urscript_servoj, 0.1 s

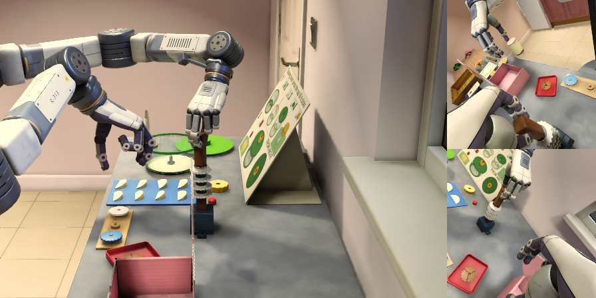R joints 89 53 -69 132 73 -83 53, 448 -125 267, 0 0 -100, 90 43 0, 58, tips 15 10 124, 24 83 126, 7 83 125, -10 40 66, -21 39 59. L joints 95 26 -89 60 129 -88 -80, 599 101 229, 0 -1 -100, 43 90 -1, 18, tips 15 -30 124, 23 -62 125, 6 -63 125, -10 -43 56, -22 -42 51. Torso joints 691. Base. Camera 622 -1368 736, 2 94 -34, 100 -2 0
servoj([1.5528, 0.9200, -1.2123, 2.3006, 1.2724, -1.4482, 0.9269]) # right
rq_move(101) # right
set_thumb([0.015, 0.010, 0.124]) # right
set_index([0.024, 0.083, 0.126]) # right
set_middle([0.007, 0.083, 0.125]) # right
set_ring([-0.010, 0.040, 0.066]) # right
set_little([-0.021, 0.039, 0.059]) # right
servoj([1.6505, 0.4486, -1.5522, 1.0506, 2.2500, -1.5413, -1.3964]) # left
rq_move(208) # left
set_thumb([0.015, -0.030, 0.124]) # left
set_index([0.023, -0.062, 0.125]) # left
set_middle([0.006, -0.063, 0.125]) # left
set_ring([-0.010, -0.043, 0.056]) # left
set_little([-0.022, -0.042, 0.051]) # left
set_torso([0.691])
set_base([0.000, 0.000, 0.0000])

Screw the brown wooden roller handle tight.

servoj([1.5500, 0.9222, -1.2133, 2.3023, 1.2698, -1.4450, 0.9269]) # right
set_index([0.024, 0.084, 0.126]) # right
set_middle([0.006, 0.084, 0.125]) # right
set_little([-0.022, 0.039, 0.059]) # right
servoj([1.6541, 0.2402, -1.5712, 0.7493, 2.2173, -1.8929, -1.8937]) # left
rq_move(246) # left
set_thumb([0.016, -0.050, 0.117]) # left
set_index([0.022, -0.051, 0.121]) # left
set_middle([0.006, -0.054, 0.121]) # left
set_little([-0.021, -0.041, 0.052]) # left
set_torso([0.692])
